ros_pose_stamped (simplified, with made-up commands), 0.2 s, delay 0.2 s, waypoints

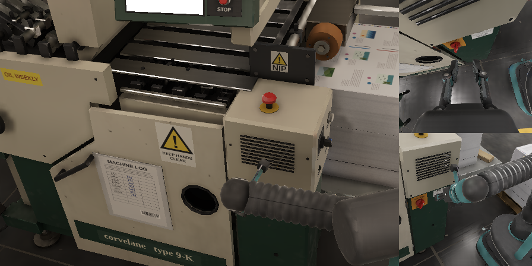R 241 535 762, 67 5 -74, -15 -97 -21, 32. Camera -757 188 1850, 70 34 -62, 37 -92 -9
pose: {position: {x: 0.2413, y: 0.5346, z: 0.7623}, orientation: {x: -0.927, y: 0.108, z: -0.351, w: 0.070}}
gripper: {position: 0.0319}

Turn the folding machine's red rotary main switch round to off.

pose: {position: {x: 0.2433, y: 0.5553, z: 0.7173}, orientation: {x: -0.859, y: 0.139, z: -0.481, w: 0.106}}
